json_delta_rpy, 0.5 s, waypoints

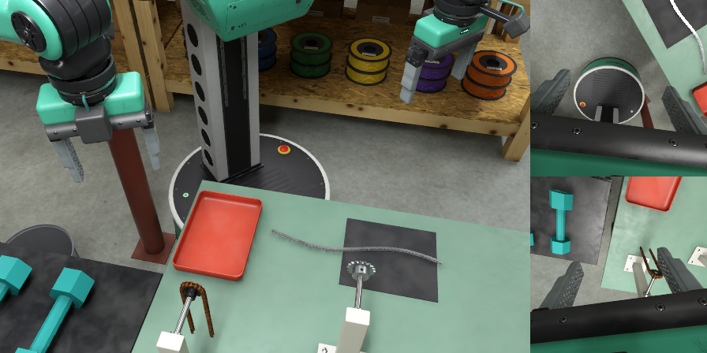R 512 -488 1106, 3 1 -100, 37 93 2, 89. L 581 28 1070, 0 0 -100, 0 -100 0, 110. Camera 975 -556 1548, -57 36 -74, 54 84 0

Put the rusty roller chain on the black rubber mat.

{"right": {"position": {"x": 28.2, "y": 6.9, "z": -12.7}, "rotation": {"roll": 1.3, "pitch": -1.6, "yaw": -22.4}, "grip": 0.70}, "left": {"position": {"x": -12.9, "y": 65.6, "z": 0.1}, "rotation": {"roll": 0.1, "pitch": 0.1, "yaw": 0.0}}}
